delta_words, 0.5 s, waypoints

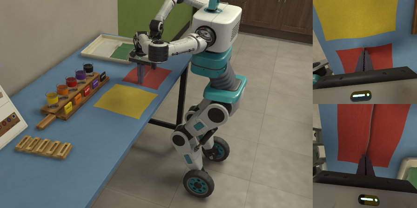R 27 948 1842, 0 100 0, -93 0 38, 2. L -45 948 1666, -1 100 -1, -93 0 38, 2. Base. Camera 961, 2 55 83, 100 -4 0

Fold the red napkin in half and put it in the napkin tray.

R left 2 up 43 away 1 tipaway 0 close 2 L up 43 open 3 B500500500
